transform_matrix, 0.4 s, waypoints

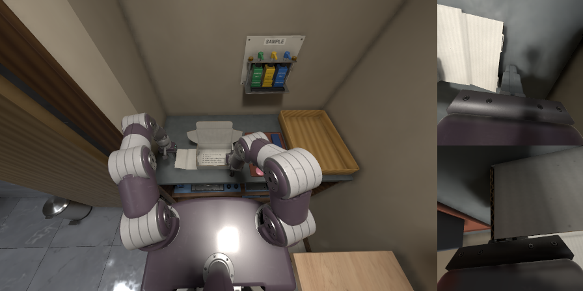R 486 -103 883, 67 -3 -74, 1 100 -3, 14. L 490 288 874, -1 -5 -100, 2 100 -5, 0. Base. Camera 12 -1 1707, 55 -1 -83, -2 -100 0
right matrix: -0.739 0.006 0.673 0.486 -0.015 1.000 -0.026 -0.103 -0.673 -0.029 -0.739 0.883; gripper: 0.014
left matrix: -1.000 0.023 -0.014 0.490 0.024 0.998 -0.050 0.288 0.012 -0.050 -0.999 0.874; gripper: 0.000
base: 0.000 0.000 0.000

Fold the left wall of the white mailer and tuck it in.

right matrix: -0.726 0.006 0.688 0.486 -0.023 0.999 -0.034 -0.104 -0.687 -0.041 -0.725 0.879; gripper: 0.009
left matrix: -1.000 0.014 -0.010 0.489 0.015 0.995 -0.100 0.267 0.009 -0.100 -0.995 0.883
